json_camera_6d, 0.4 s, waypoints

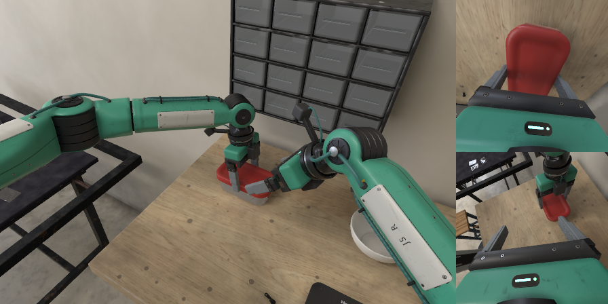R 89 48 628, -51 25 83, 70 -44 56, 110. L 52 69 850, 13 82 55, 54 -52 66, 97. Camera 650, 1 -78 -63
{"right": {"position": [0.089, 0.048, 0.628], "rotation": [-0.498, -0.866, -0.047, 0.703, -0.436, 0.562], "gripper": 0.110}, "left": {"position": [0.052, 0.069, 0.850], "rotation": [-0.830, -0.216, 0.515, 0.543, -0.523, 0.657], "gripper": 0.097}}

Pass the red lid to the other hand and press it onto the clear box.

{"right": {"position": [0.089, 0.048, 0.626], "rotation": [-0.500, -0.865, -0.049, 0.703, -0.438, 0.560], "gripper": 0.110}, "left": {"position": [0.052, 0.064, 0.846], "rotation": [-0.829, -0.215, 0.516, 0.544, -0.525, 0.655], "gripper": 0.086}}
